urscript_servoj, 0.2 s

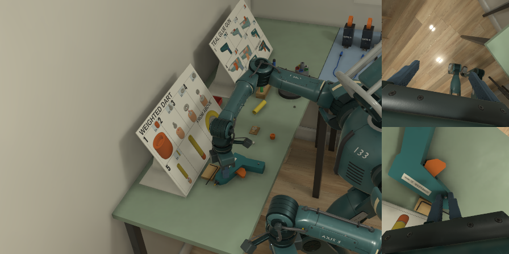R joints 105 35 -104 93 -78 84 47, 492 -158 864, 0 0 -100, -14 99 0, 13. L joints 144 54 -126 90 119 -101 29, 440 346 1043, 0 0 -100, 0 -100 0, 110. Torso joints 262. Base. Camera 637 961 2068, -3 -76 -65, -99 13 -10
servoj([1.8273, 0.6193, -1.8175, 1.6209, -1.3624, 1.4642, 0.8279]) # right
rq_move(224) # right
servoj([2.5093, 0.9475, -2.1990, 1.5688, 2.0705, -1.7550, 0.4997]) # left
rq_move(0) # left
set_torso([0.262])
set_base([0.000, 0.000, 0.0000])

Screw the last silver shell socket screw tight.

servoj([1.8127, 0.6192, -1.7982, 1.6185, -1.3741, 1.4786, 0.3337]) # right
set_base([0.000, 0.000, -0.0001])
